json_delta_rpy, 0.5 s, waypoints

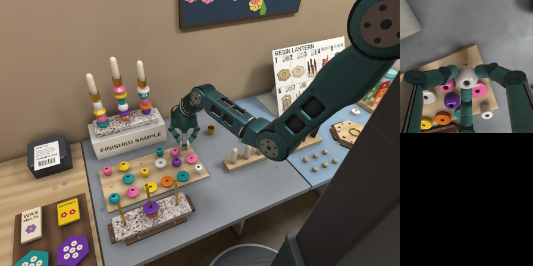R 396 304 54, 0 -1 -100, -51 -86 1, 29, tips 0 -23 152, 20 11 152, -20 12 152. Base. Camera -283 315 730, 73 -7 -68, -7 -100 3

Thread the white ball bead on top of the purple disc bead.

{"arm": {"position": {"x": -74.6, "y": 28.6, "z": 60.4}, "rotation": {"roll": 0.3, "pitch": 0.3, "yaw": 18.3}, "grip": 0.10, "thumb": {"thumb_x": 0.0, "thumb_y": 8.7, "thumb_z": -3.0}, "index": {"index_x": -11.5, "index_y": -6.5, "index_z": -5.0}, "middle": {"middle_x": 11.6, "middle_y": -6.5, "middle_z": -5.0}}, "base": {"forward": 0.1, "left": 0.0, "turn_left": 0.1}}
